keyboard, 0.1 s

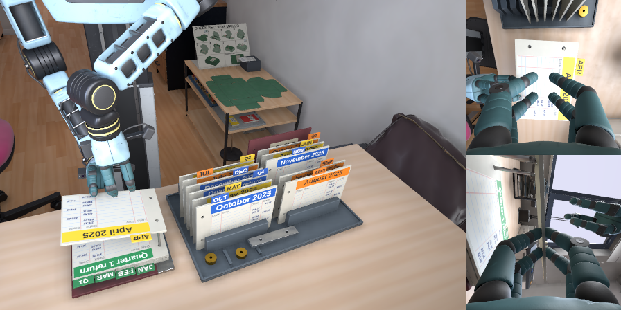R -277 572 597, 37 -12 -92, 7 -98 16, 0, tips 18 -7 130, 19 7 131, -19 8 130, -19 -6 130. L -210 495 552, 8 100 4, 39 0 -92, 16, tips 18 16 130, 19 -16 131, -19 -17 131, -19 16 131. Base. Camera 1438, 4 59 81, 100 -6 0

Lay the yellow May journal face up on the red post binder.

R> f1
